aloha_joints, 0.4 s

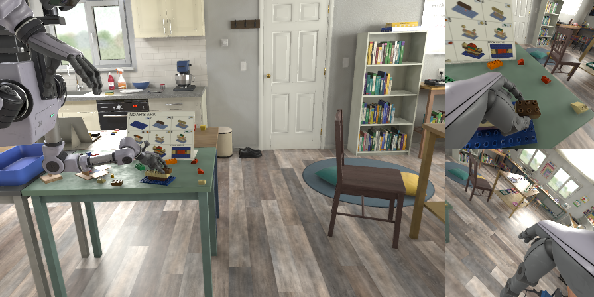R joints 53 99 123 -74 99 -147, 278 -353 565, 0 0 -100, 100 0 0, 96, tips 15 -12 123, 26 105 124, 5 106 125, -16 106 122, -40 102 103. L joints -13 8 110 -18 -56 97, 457 354 59, 57 -30 -76, -32 -94 13, 15, tips 15 -25 124, 22 -65 125, 5 -45 63, -12 -43 56, -28 -40 51. Torso joints 737. Base. Camera 505 -1207 668, 15 94 -31, 98 -17 -3
[-0.236, 0.138, 1.919, -0.309, -0.984, 1.686, 0.16, 0.015, -0.025, 0.124, 0.022, -0.065, 0.125, 0.005, -0.045, 0.063, -0.012, -0.043, 0.056, -0.028, -0.040, 0.051, 0.921, 1.721, 2.151, -1.295, 1.719, -2.562, 1.00, 0.015, -0.012, 0.123, 0.026, 0.105, 0.124, 0.005, 0.106, 0.125, -0.016, 0.106, 0.122, -0.040, 0.102, 0.103, 0.737, 0.000, 0.000, 0.000]

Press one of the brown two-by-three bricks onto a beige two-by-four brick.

[-0.242, 0.135, 1.906, -0.304, -0.971, 1.689, 0.00, 0.018, -0.050, 0.116, 0.020, -0.042, 0.116, 0.005, -0.045, 0.062, -0.012, -0.043, 0.055, -0.027, -0.040, 0.051, 0.922, 1.722, 2.149, -1.294, 1.722, -2.563, 1.00, 0.015, -0.012, 0.123, 0.026, 0.105, 0.124, 0.005, 0.106, 0.125, -0.016, 0.106, 0.122, -0.040, 0.102, 0.103, 0.737, 0.000, 0.000, 0.000]
